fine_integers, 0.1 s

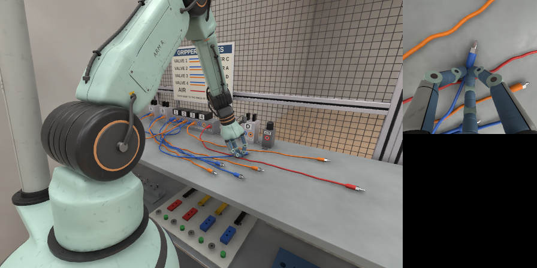R 508 -7 16, 23 -26 -94, -67 -74 4, 1, tips 0 -15 147, 7 1 149, -2 2 147. Base. Camera -149 -323 366, 74 58 -34, 61 -79 -2
50788,-735,1583,27521,-10503,4707,93,0,-1523,14650,707,76,14903,-246,181,14714,0,0,0

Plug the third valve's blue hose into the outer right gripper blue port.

50709,-809,1683,27475,-10468,4652,4144,0,1279,12903,-3245,-1888,11233,3115,-1833,11351,-9,14,0
